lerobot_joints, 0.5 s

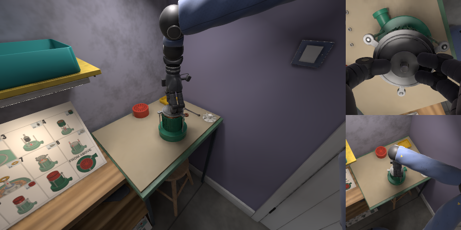R joints 134 27 -122 113 -65 30 -17, 686 -96 173, 1 1 -100, -98 -18 -1, 37, tips 0 -30 160, 15 29 160, -15 29 161. Torso joints 525. Base. Head -8 36. Camera 142 -17 536, 80 -12 -59, -15 -99 0
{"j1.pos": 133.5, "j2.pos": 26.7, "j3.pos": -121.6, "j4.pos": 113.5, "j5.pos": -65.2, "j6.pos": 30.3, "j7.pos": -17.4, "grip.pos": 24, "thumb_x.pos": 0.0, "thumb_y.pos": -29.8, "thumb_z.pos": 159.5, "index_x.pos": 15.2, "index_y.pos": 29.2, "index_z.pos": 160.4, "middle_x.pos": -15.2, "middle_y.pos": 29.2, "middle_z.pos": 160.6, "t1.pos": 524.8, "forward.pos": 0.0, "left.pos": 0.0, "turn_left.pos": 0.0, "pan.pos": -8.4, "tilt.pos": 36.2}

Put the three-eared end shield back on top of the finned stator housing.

{"j1.pos": 132.6, "j2.pos": 26.7, "j3.pos": -121.7, "j4.pos": 113.8, "j5.pos": -64.8, "j6.pos": 29.3, "j7.pos": -17.2, "grip.pos": 14, "thumb_x.pos": 0.0, "thumb_y.pos": -16.9, "thumb_z.pos": 152.6, "index_x.pos": 15.2, "index_y.pos": 18.1, "index_z.pos": 155.3, "middle_x.pos": -15.2, "middle_y.pos": 18.2, "middle_z.pos": 156.4, "t1.pos": 524.9, "forward.pos": 0.0, "left.pos": -0.1, "turn_left.pos": 0.0, "pan.pos": -8.3, "tilt.pos": 36.2}
